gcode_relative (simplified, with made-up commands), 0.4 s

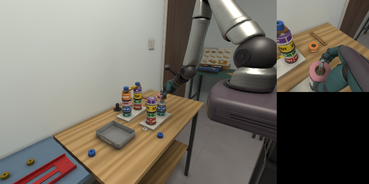R 457 -135 954, 40 26 -88, 53 -85 -1, 49, tips 15 14 124, 24 78 125, 7 78 125, -10 42 56, -22 42 51. Base. Camera 61 599 1283, 59 -73 -35, -78 -63 0

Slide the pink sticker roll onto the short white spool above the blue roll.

G91 G1 X0.4 Y-0.3 Z-20.3 A0.0 B0.0 C0.0 S34.7
M100 (thumb) -0.9 -10.4 1.8
M100 (index) 0.6 4.5 0.8
M100 (middle) 0.1 4.9 1.7
M100 (ring) 0.5 1.5 -0.6
